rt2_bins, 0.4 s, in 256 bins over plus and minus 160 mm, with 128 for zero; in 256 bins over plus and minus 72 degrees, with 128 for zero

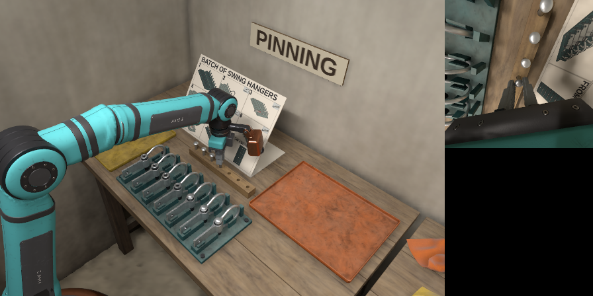R 750 131 67, 0 0 -100, 77 64 0, 17. Base. Camera 258 -609 900, 42 62 -66, 83 -56 0

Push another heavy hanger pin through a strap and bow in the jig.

0 128 128 137 128 128 128 254 128 128 128
